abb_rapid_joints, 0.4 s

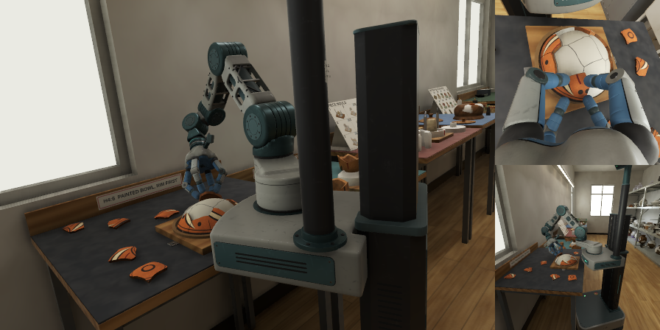R joints 59 -29 36 110 -47 69 -6, 377 -129 78, -42 54 -72, 90 35 -27, 41, tips 0 -32 156, 29 0 156, 0 28 155, -36 0 158. Torso joints 565. Base. Camera -217 678 371, 47 -86 -22, -88 -46 -11
MoveAbsJ [58.6,-29.2,36.4,109.8,-47.0,68.7,-5.6], vmax, fine, tool0;
g_MoveTo 40.6;
Set_thumb [0.0,-31.8,156.2];
Set_index [28.5,0.0,155.7];
Set_middle [0.0,27.8,155.1];
Set_ring [-36.1,0.0,157.6];
Set_torso [564.6];
Set_base [0.0,0.0,0.0];

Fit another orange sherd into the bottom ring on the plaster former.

MoveAbsJ [60.8,-35.1,37.3,109.6,-43.7,67.3,-6.4], vmax, fine, tool0;
g_MoveTo 25.9;
Set_thumb [0.0,-18.8,151.3];
Set_index [13.0,0.0,148.9];
Set_middle [0.0,13.2,148.5];
Set_ring [-11.7,0.0,147.5];
Set_base [0.1,0.0,0.0];
